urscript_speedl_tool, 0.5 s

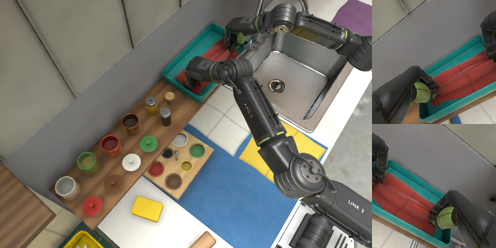R 152 749 717, -21 98 2, -78 -18 59, 0, tips 15 38 125, 18 50 125, 4 49 126, -13 47 122, -28 49 110. L 44 748 578, -8 98 19, 78 18 -60, 0, tips 17 -44 124, 21 -54 127, 4 -51 125, -13 -46 121, -27 -49 110. Base. Camera 1038, 0 88 48, 100 0 0

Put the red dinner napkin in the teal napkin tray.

speedl(in_tool([-0.003, 0.003, 0.018, 0.00, 0.00, 0.00]), a=5) # right
rq_move(255) # right
set_thumb([0.000, 0.000, 0.000]) # right
set_index([0.000, 0.000, 0.000]) # right
set_middle([0.000, 0.000, 0.000]) # right
set_ring([0.000, 0.000, 0.000]) # right
set_little([0.000, 0.000, 0.000]) # right
speedl(in_tool([-0.002, -0.003, 0.018, 0.00, 0.00, 0.00]), a=5) # left
rq_move(255) # left
set_thumb([0.000, 0.000, 0.000]) # left
set_index([0.000, 0.000, 0.000]) # left
set_middle([0.000, 0.000, 0.000]) # left
set_ring([0.000, 0.000, 0.000]) # left
set_little([0.000, 0.000, 0.000]) # left
set_base([0.000, 0.000, 0.000])
